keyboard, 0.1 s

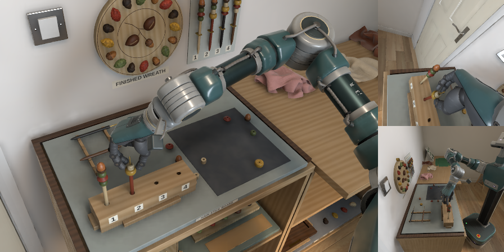R -98 612 547, 0 100 0, -97 0 24, 20, tips 15 29 124, 24 64 125, 6 64 125, -10 40 62, -22 40 56. Base. Camera 785, 3 67 74, 100 -5 0

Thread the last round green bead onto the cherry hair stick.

> d1 r17 w1 z2 index 0 2 0 middle 0 1 0 ring 0 1 1 little 1 -1 1
